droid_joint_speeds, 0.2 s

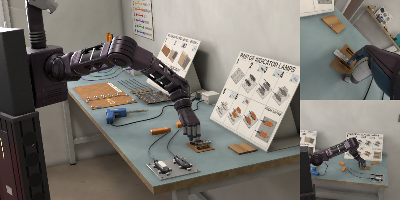R joints -10 110 -30 96 72 -68 128, 285 -600 17, -1 0 -100, -38 -92 0, 21, tips 13 16 105, 13 63 105, 5 36 62, -8 34 55, -18 33 50. Torso joints 562. Base. Camera -879 -1715 615, 63 73 -26, 74 -67 -7

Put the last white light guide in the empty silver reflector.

[0.02, -0.01, 0.02, -0.02, 0.01, -0.02, -0.03, 0.73, 0.000, 0.000, 0.000, 0.000, 0.000, 0.000, 0.000, 0.000, 0.000, 0.000, 0.000, 0.000, 0.000, 0.000, 0.000, -0.003, 0.000, 0.000, 0.00]
